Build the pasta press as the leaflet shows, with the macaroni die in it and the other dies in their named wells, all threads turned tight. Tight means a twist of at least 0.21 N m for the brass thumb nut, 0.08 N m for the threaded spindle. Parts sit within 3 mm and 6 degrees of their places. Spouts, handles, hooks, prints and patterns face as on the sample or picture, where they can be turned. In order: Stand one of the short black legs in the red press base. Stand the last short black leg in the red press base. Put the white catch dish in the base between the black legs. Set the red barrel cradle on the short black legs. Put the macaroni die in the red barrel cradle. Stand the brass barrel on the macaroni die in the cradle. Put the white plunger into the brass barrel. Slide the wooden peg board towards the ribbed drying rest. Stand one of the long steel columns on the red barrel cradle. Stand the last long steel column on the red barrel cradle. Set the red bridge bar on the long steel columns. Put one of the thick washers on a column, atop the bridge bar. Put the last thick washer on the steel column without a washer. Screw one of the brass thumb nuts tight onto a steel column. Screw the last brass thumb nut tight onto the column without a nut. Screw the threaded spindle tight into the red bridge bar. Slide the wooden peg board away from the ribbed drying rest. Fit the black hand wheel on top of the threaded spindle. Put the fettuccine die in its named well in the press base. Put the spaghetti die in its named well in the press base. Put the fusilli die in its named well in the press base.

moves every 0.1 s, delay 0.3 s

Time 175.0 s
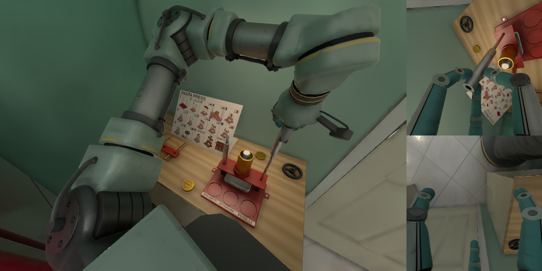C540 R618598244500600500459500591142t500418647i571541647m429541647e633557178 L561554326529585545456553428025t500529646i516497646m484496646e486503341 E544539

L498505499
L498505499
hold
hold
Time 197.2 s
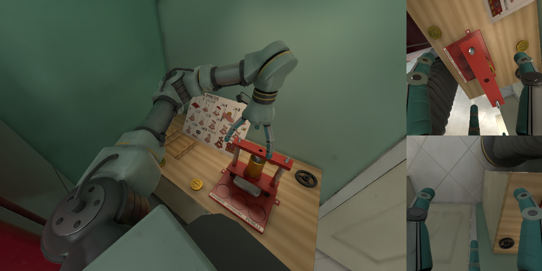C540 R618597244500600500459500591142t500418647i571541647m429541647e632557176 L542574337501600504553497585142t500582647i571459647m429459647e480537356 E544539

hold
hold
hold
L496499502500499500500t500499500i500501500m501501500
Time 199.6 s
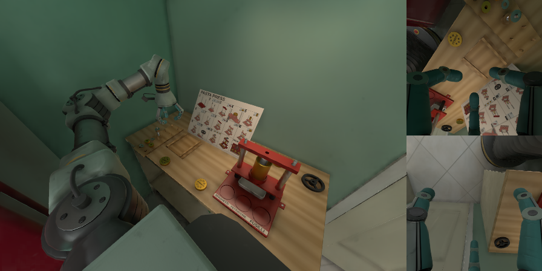C540 R618597244500600500459500591142t500418647i571541647m429541647e634557178 L456589391501600501443500582048t500535638i526485633m473485633e411549340 E544539

L433524540500462500500t500500496
L441538535500466500500t500496496
L457557526500470501500t500495498i493504496m507504496
L473571516500474501500t500499500i500499500m500499500
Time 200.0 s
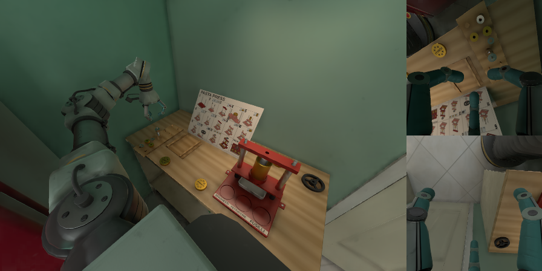C540 R618597244500600500459500591142t500418647i571541647m429541647e634557178 L432594406501600500417501555044t500533635i524486633m475486632e410549339 E544539

L487579508501475501500i501499500
L494580503501476501500t500501500m496498502
L498570500501482500500m498499501
L499555498
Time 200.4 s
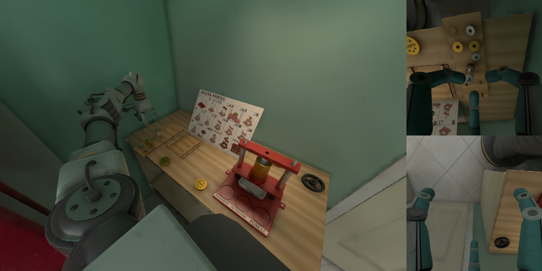C540 R618597244500600500459500591142t500418647i571541647m429541647e634557178 L419612414501600499403501525037t500529632i522487631m478487631e417553344 E544539

L500534498
L500517498
hold
hold
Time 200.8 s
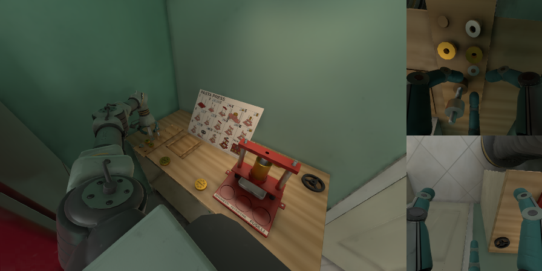C540 R618597244500600500459500591142t500418647i571541647m429541647e634557178 L418634415501600500400501507042t500529632i525486632m475486633e421562345 E544539

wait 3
L501498498
L502497497
L502497497
hold
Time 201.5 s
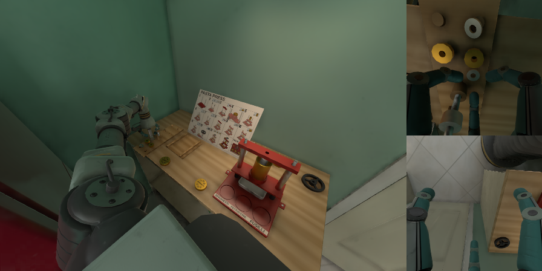C540 R618597244500600500459500591142t500418647i571541647m429541647e634557178 L418637415501600500400501507042t500529632i525486632m475486633e422564346 E544539

hold
hold
L501505498500500501500t500498500i499501500m501501500
L500511498t500496499i496502499m504502498
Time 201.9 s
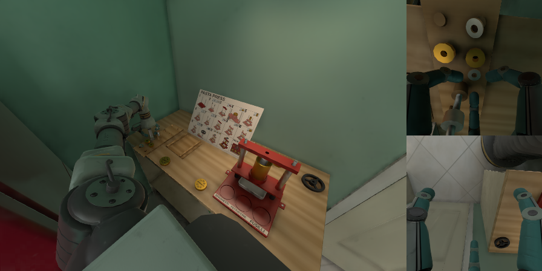C540 R618597244500600500459500591142t500418647i571541647m429541647e634557178 L418637415501600500400501507042t500529632i525486632m475486633e421564345 E544539

L501515497t500498500i499501500m501501500
L500515498t500497499i497502498m504502498
L500510498t500500501i501500501m499500501
hold
hold
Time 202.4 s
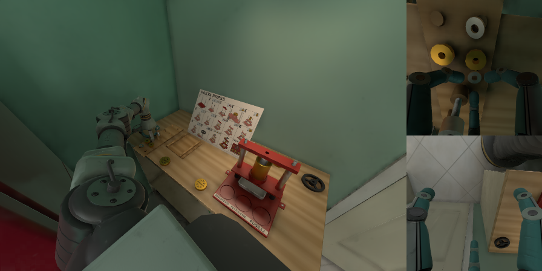C540 R618597244500600500459500591142t500418647i571541647m429541647e634557178 L418640414500600500400500507037t500527632i522487632m477487632e422566346 E544539

L500499498t500501500
hold
Lt500501500
Lt500496500i497502500m503501500
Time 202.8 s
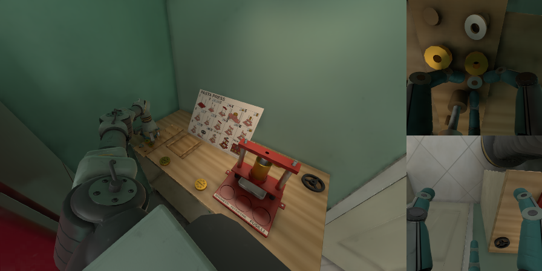C540 R618597244500600500459500591142t500418647i571541647m429541647e634557178 L418643414500600500400500507036t500526633i523487632m477487632e423567346 E544539

Lt500488500i490506500m510505500
Lt500488500
Lt500501500i499500500m501500500
Lt500501499i498501498m502502498
Lt500500498i497501497m503502497
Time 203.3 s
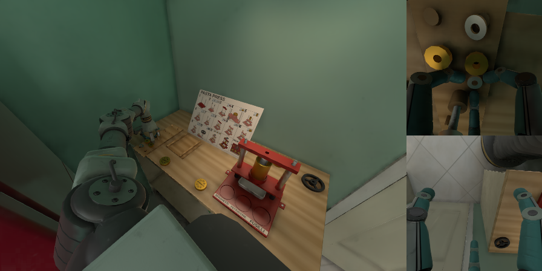C540 R618597244500600500459500591142t500418647i571541647m429541647e634557178 L418643414500600500400500507030t500523632i520489632m479488632e423567346 E544539

L500496499t500497499i496502498m504503498
L500482498
L500464498t500497499i497502499
L500442498500506500500i496502499m503502499
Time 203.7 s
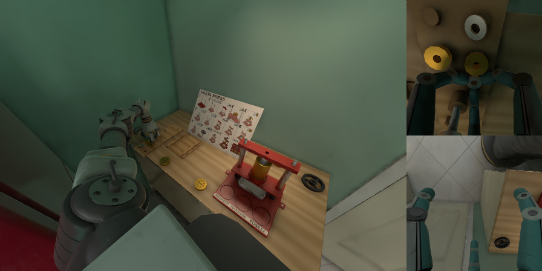C540 R618597244500600500459500591142t500418647i571541647m429541647e634557178 L418643414500600500400500507021t500519632i516491631m484491631e423567346 E544539

L501426498500513500500t500496498i495503498m504502498
L501415498500520500500t500495498i494504497m505503497
L500410498500524500500i494504496m506503497
L500409498500525500500t500495497
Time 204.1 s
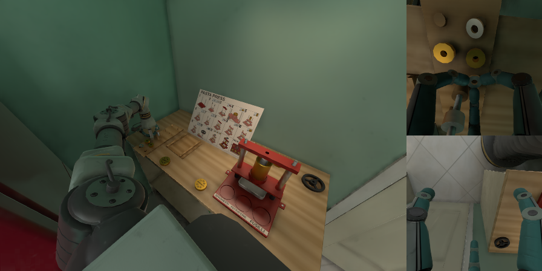C540 R618597244500600500459500591142t500418647i571541647m429541647e634557178 L418634414500600500400500508020t500519632i515491632m485491631e420563345 E544539

L500408497500526500500
L502408497500526500500
L506408495500526500500
L518414487500527500500e513456503
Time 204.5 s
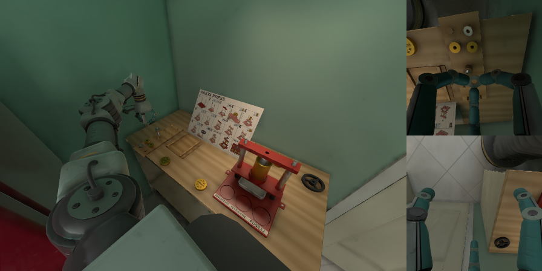C540 R618597244500600500459500591142t500418647i571541647m429541647e634557178 L418607415500600500405500531019t500518632i515491632m485491632e417552344 E544539

L533423478500529500500e501459494
L547444468500531501500e488472489
L558466461500531500500e482484486
L566484455499530500500e484492489
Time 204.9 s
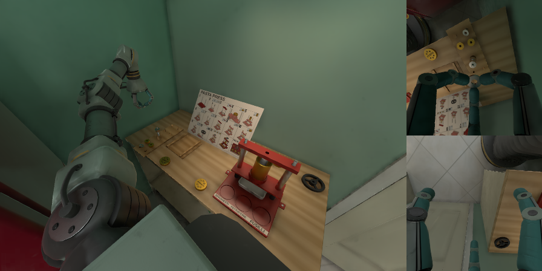C540 R618597244500600500459500591142t500418647i571541647m429541647e634557178 L420580414500600500418500557019t500518632i515491632m485491632e421540346 E544539

L573494452499529500500e490496493
L576498450498528500500e498495497
L578499449499527500500
L578499449499526499500
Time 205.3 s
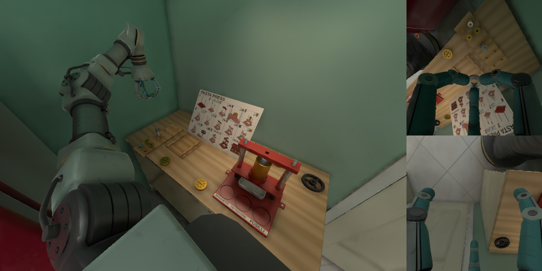C540 R618597244500600500459500591142t500418647i571541647m429541647e634557178 L437565404499600501441499581019t500518632i515491632m485491632e416534341 E544539

L578499450499526499500
L578499450499526499500
L579499451499526499500
L579500450499527499500
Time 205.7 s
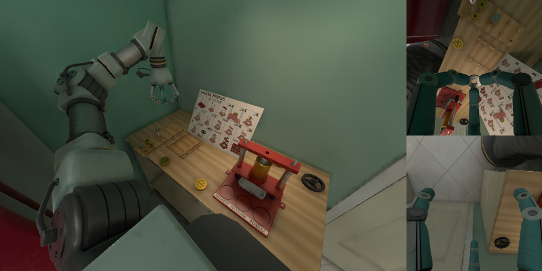C540 R618597244500600500459500591142t500418647i571541647m429541647e634557178 L461565389499600501468499595019t500518632i515491632m485491632e416532341 E544539

L579500450499528499500
L579500450499529498500
L580501450499529498500
L580503451499527498500
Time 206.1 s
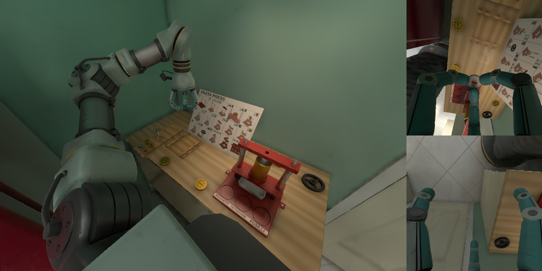C540 R618597244500600500459500591142t500418647i571541647m429541647e634557178 L485565374498600500496499600019t500518632i515491632m485491632e425529345 E544539

L579505450499525499500
L579507450499524499500
L578508450499524499500
L578508451499525499500i493505495m506504496
